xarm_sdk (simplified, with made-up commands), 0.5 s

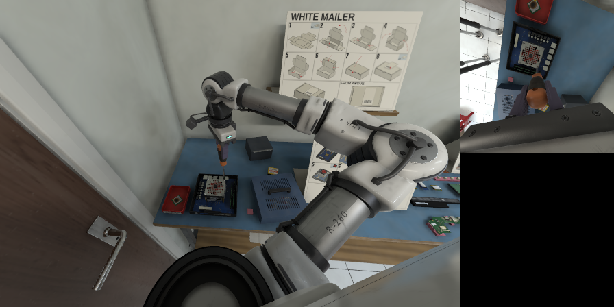R 629 -106 241, 0 0 -100, 98 17 0, 31. Base. Head -16 45. Camera 248 -23 620, 68 -20 -71, -28 -96 0
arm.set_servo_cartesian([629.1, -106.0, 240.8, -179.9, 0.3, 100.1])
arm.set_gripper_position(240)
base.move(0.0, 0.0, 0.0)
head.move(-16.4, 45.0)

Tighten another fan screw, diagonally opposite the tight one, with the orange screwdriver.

arm.set_servo_cartesian([630.4, -106.5, 238.7, -180.1, 0.2, 33.4])
arm.set_gripper_position(166)
base.move(0.0, -0.1, 0.0)
